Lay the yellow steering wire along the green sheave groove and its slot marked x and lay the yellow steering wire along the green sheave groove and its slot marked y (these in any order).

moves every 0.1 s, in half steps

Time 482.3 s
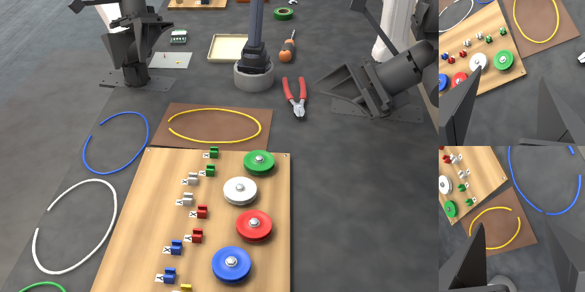C541 R451610442515581443417542537075 L540610410425566511556553564075

R500500500500500500491 L500500500500500500496
R509502501512504492500 L492500502489512497500
R525502505533512479480 L479502507473532494492
R550514512559526462500 L463506509451556490500
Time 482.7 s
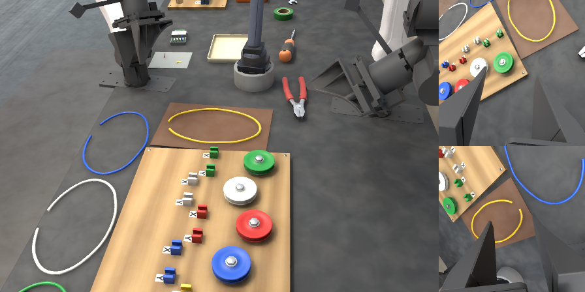C541 R454611443521587454423543547051 L538610411429569513565557550063

R576536520581540451486 L450508514436576489493
R584574528594550445500 L441516512426590490500
R576608528598556446493 L437524505422594493492
R560614523588550453500 L433538506424592497500
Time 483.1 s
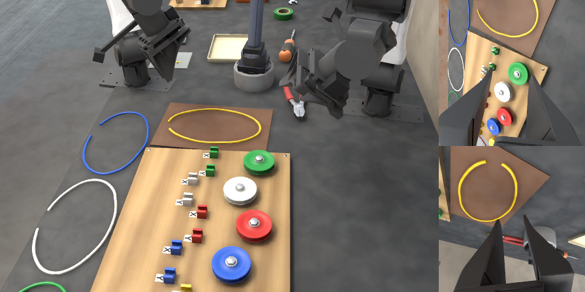C541 R470626447547588500459522588030 L526614413443581514577559474048

R547606517571542465500 L430548516427592500492
R529570514546528479500 L425558522430592503500
R512536511 L424568524428590506494
R502514506510504497500 L427580529432586509500
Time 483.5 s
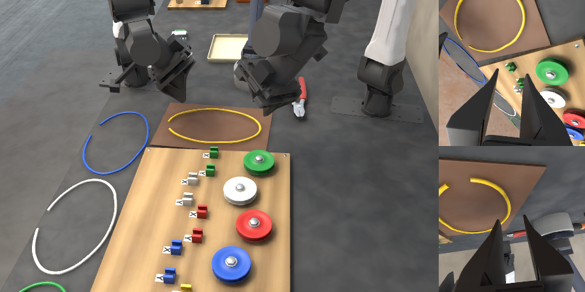C541 R475638449559580513475503597030 L511625417447584506539531413034

L433588534436582510496
L443582531445570511500
R499504504 L453566523457554509500
L469542516473536506500
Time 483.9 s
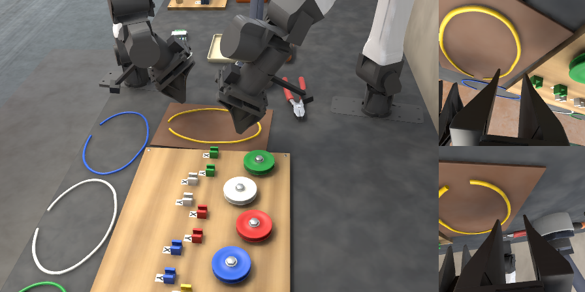C541 R475638449559579514475502597030 L500639422442582501496498400030

L485522507
hold
L503510501
hold
R506514505500498500500 L487514493496500501500
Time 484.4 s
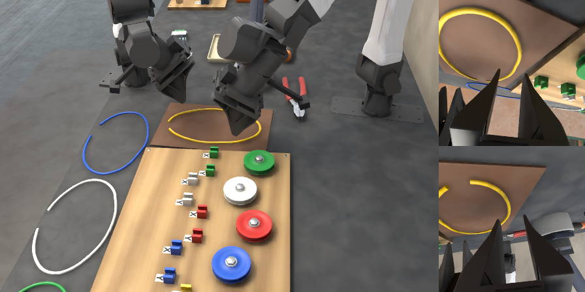C541 R475638449559579514475502597030 L499639422441581501492495400030

R516530503496496501500 L462518485492502507500
R520540502494494502500 L453526485492502507500
R517542501 L462532491
R511538501498498501500 L474530496497502503500
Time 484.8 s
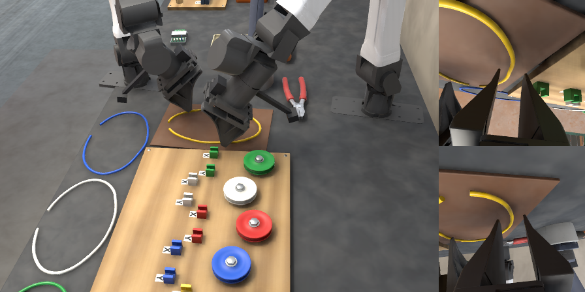C541 R479645449559580513472505596030 L492645420439580499491492401030

R506534505 L482526497
R502526506 L491522499
R499518504503500501470 L501522502499500498470
R497518505501498502500
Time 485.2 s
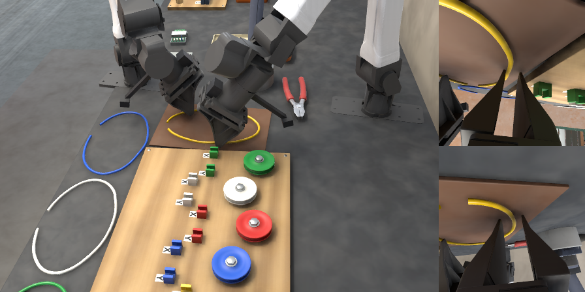C541 R480647448560579512472507596015 L489646420437577498491491401007

hold
hold
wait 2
R499494503503498501500 L503494497497500497500
R505470496503498495500 L498468494496500501500
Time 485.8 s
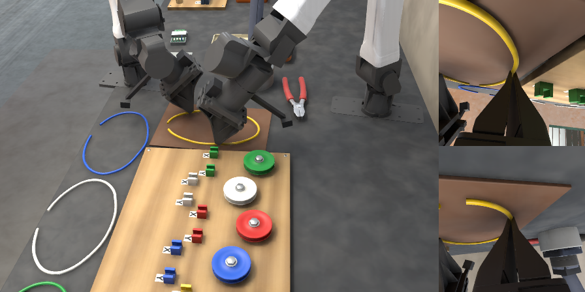C541 R480646448560579512472507596002 L489645420437577498491490401002

R508452487504498486500 L498450488499500503500
R509442476505500477500 L496436480500502506500
R509442463506500473500 L495430470
R513446456507500475500 L498434461498504507500
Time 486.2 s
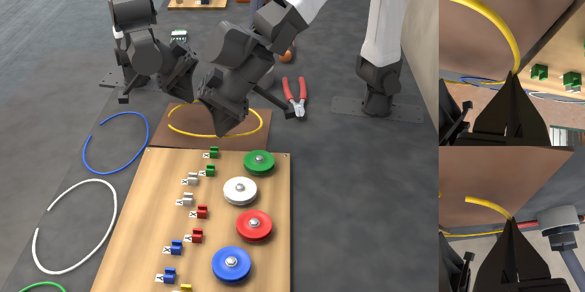C541 R481637445569571516472506596002 L491638417437578499490491401002

R517456442506500479500 L506452452499504503500
R520464431503500484500 L510470445500506500500
R521478420 L514482437500508500500
R522488418502502493500 L513492433502508499500
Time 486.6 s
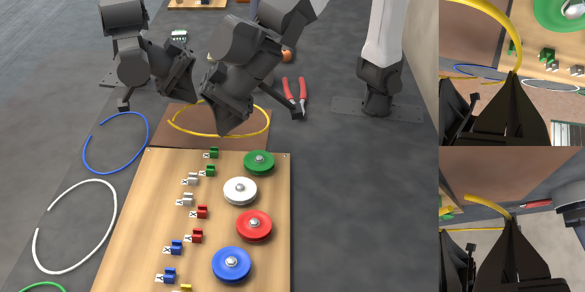C541 R484631433575563518473506596002 L493631406436577501487490401002

R522498416503504497500 L514502433502508499500
R518504419 L514508437502508499500
R516512426 L512512446
R512520438500502500500 L509514455501504502500
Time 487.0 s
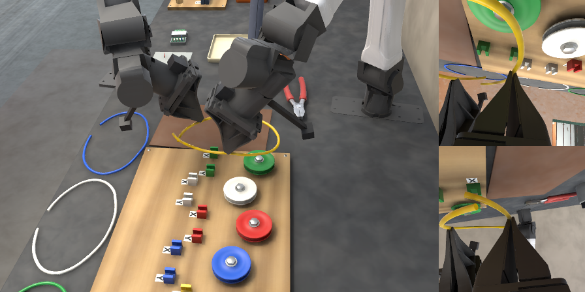C541 R488631417576562517474506596002 L496632394436577504482491402002

R509530462501502502500 L507522470500504500500
R507536481501500504500 L503528484
R503528491 L500522492502502499500
hold
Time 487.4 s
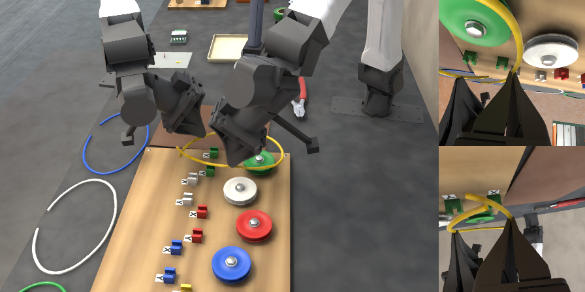C541 R490636412575563517474505596002 L497636390437578505481491402002

hold
hold
R504506501497500505500 L499504496499502504500
R505508503492500509500 L501502496497502509500
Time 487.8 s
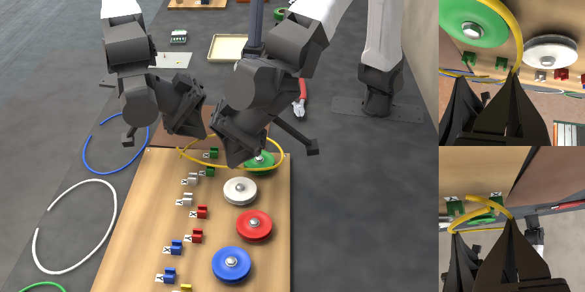C541 R490637412574565516474505596002 L497636390436577504481490402002

R504510505492498509500 L501508497
R501508504494498506500 L503510501499502504500
R500510500497500503500 L500512500
R500514500 L500520500503502501500
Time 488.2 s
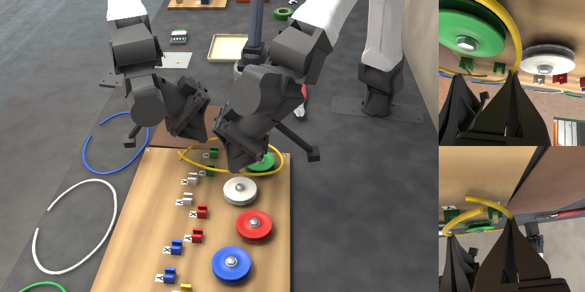C541 R490640413572568516473506596002 L498639389434575504481488403002

R501512502500500500500 L500518500
L500514500
hold
hold
R490502501498500501500 L489504499500500500500
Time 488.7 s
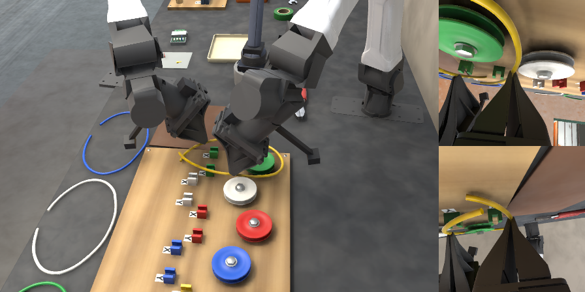C541 R490641413572568515473506596002 L498640389435576505480489403002

R478498503 L480500498498500501500
R475496506 L474498496
R476492503497502499500 L470494499499500503500
R479492498496504499500 L470494499
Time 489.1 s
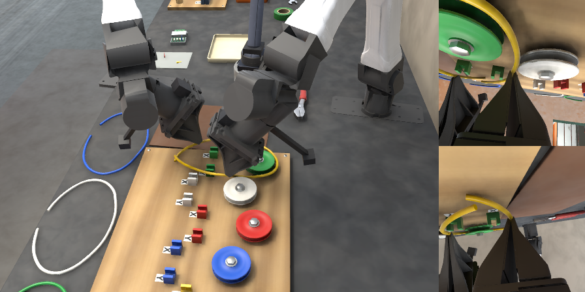C541 R486641414572568515473506596002 L495641390435576505480490402002

R479490494495508504500 L477494499
R485490492496516508500 L484492501497496503500
R489488493495522510500 L491490505497494505500
R489488491495526512500 L495490506499494504500
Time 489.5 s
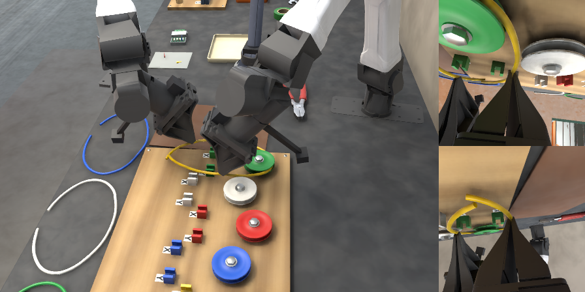C541 R483640413570571508482507598002 L492640390434575503482489402002

R488488489496528514500 L498488507499494504500
R486492490497526516500 L494486508497494505500
R482494491497524516500 L493484513498494507500
R474500491498522515500 L494486514498492507500
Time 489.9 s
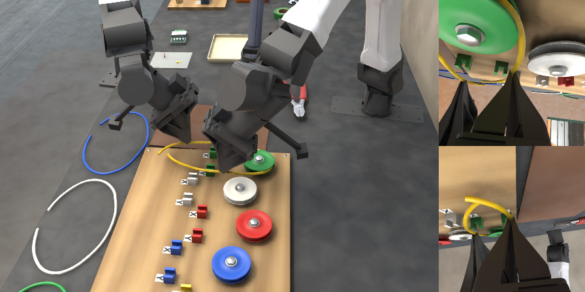C541 R481639411563577496498507600002 L492639392434575501487489401002

R468502491498522515500 L494488514500490506500
R467504494498520515500 L493488519500490506500
R467504496499518517500 L491488519499492509500
R470506499 L490486516499496509500
